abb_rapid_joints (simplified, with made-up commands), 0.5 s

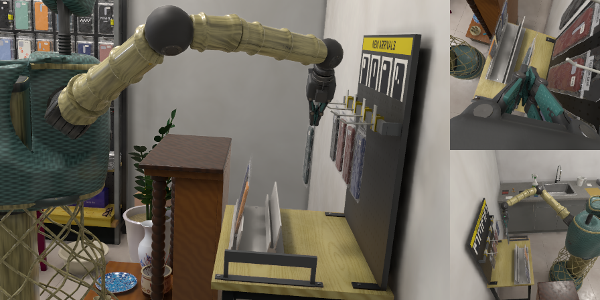R joints 144 50 32 84 -30 -68 118, 806 -405 481, 15 48 -87, 94 -34 -3, 1. Torso joints 740. Base. Camera 96 -1779 717, 28 93 -23, 96 -28 5
MoveAbsJ [143.7,50.1,31.7,84.1,-30.4,-68.2,118.2], v10, fine, tool0;
g_MoveTo 1.2;
Set_torso [740.4];
Set_base [0.0,0.0,0.0];

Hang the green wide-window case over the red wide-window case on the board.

MoveAbsJ [140.5,46.3,33.7,75.9,-28.2,-70.7,115.5], v150, fine, tool0;
g_MoveTo 0.0;
Set_torso [739.4];
Set_base [0.1,0.0,0.0];
